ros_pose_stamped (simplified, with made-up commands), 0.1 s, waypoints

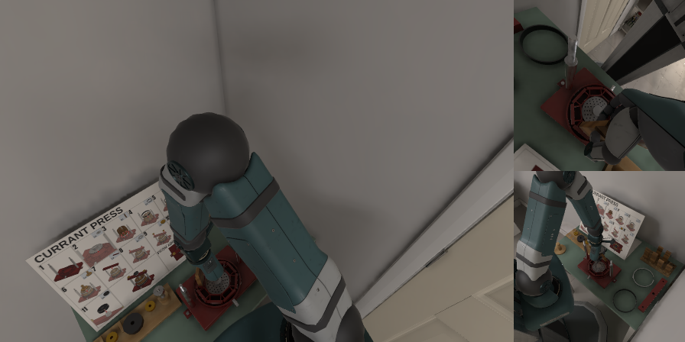R 373 165 101, 49 19 -85, -78 -33 -53, 8, tips 18 26 107, 19 55 108, 6 45 68. Base. Camera 14 143 875, 64 -26 -72, -38 -93 0
pose: {position: {x: 0.3732, y: 0.1649, z: 0.1013}, orientation: {x: -0.800, y: 0.534, z: -0.158, w: 0.224}}
gripper: {position: 0.0084}
thumb: {thumb_x: 0.0175, thumb_y: 0.0262, thumb_z: 0.1066}
index: {index_x: 0.0191, index_y: 0.0547, index_z: 0.1076}
middle: {middle_x: 0.0062, middle_y: 0.0446, middle_z: 0.0676}
base: {forward: 0.0000, left: 0.0000, turn_left: 0.000}

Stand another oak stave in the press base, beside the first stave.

pose: {position: {x: 0.3754, y: 0.1651, z: 0.0982}, orientation: {x: -0.797, y: 0.539, z: -0.159, w: 0.222}}
gripper: {position: 0.0058}
thumb: {thumb_x: 0.0170, thumb_y: 0.0277, thumb_z: 0.1056}
index: {index_x: 0.0196, index_y: 0.0517, index_z: 0.1060}
middle: {middle_x: 0.0062, middle_y: 0.0441, middle_z: 0.0670}
base: {forward: 0.0001, left: 0.0000, turn_left: 0.000}
